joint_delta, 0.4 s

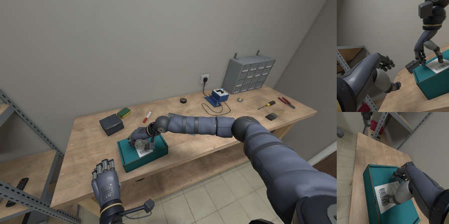R joints 67 30 -87 92 68 -37 3, 549 14 116, 7 12 -99, 48 87 14, 56, tips 15 12 125, 21 82 125, 4 82 125, -12 82 122, -28 84 109. L joints 22 36 -83 133 -62 -99 82, 414 120 183, 75 14 -64, -63 -13 -76, 50, tips 15 -14 124, 21 -80 126, 4 -80 125, -13 -80 122, -28 -82 109. Torso joints 839. Base. Camera 132 -23 680, 73 -21 -65, -28 -96 0

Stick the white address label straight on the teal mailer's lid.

R551590540541628449404499t500500499i500500500m500501500r500500500 L500500500500500500500501t500500500i500501499m500500500r500500500l501500500 B500500500
